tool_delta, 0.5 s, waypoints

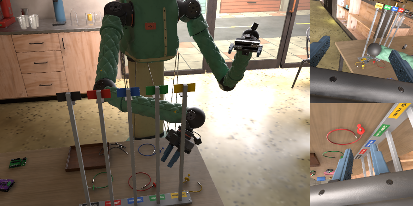R 41 716 826, -53 75 -39, 59 0 -81, 32. L 391 368 1145, -41 7 -91, -91 0 41, 110. Camera 815, -1 48 88, 100 1 0

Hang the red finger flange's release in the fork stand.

R506502515500500500500 L500501500
